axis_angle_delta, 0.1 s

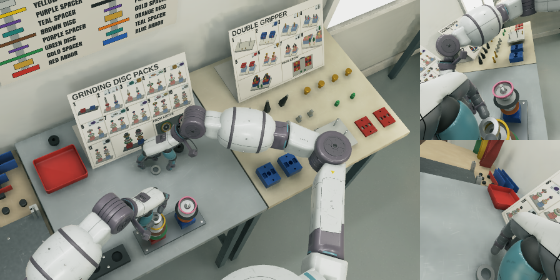R 770 -59 32, -15 9 -98, 50 86 0, 46, tips 21 13 152, 21 103 153, 9 54 93. L 560 56 170, -15 -9 -98, -50 87 0, 16, tips 25 -33 134, 26 -82 135, 9 -56 79. Base. Camera 86 334 1676, 36 -33 -87, -50 -86 11

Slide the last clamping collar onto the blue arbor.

right position: 0.0 0.0 0.0; thumb: 0.1 0.0 -0.1; index: 0.0 -0.2 -0.3; middle: 0.0 0.0 0.0
left position: 0.0 -0.1 -0.4; rotation: -0.48 0.48 -0.74 0.1; gripper: 0.0; thumb: 0.1 -1.2 -0.5; index: 0.2 1.3 -0.6; middle: 0.0 0.1 0.1
base: 0.0 0.0 0.0
